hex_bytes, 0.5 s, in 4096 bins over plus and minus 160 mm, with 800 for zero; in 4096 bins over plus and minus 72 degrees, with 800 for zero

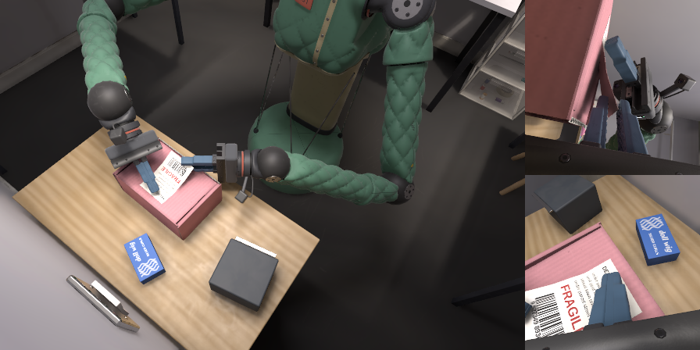R -203 683 358, 42 64 -65, -84 0 -54, 0. L -131 673 419, -100 0 -4, 0 -100 0, 12. Base. Camera 788, 7 86 51, 100 -8 0

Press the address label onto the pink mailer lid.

800800800800800800FFF8008056F7800800800E35800800800
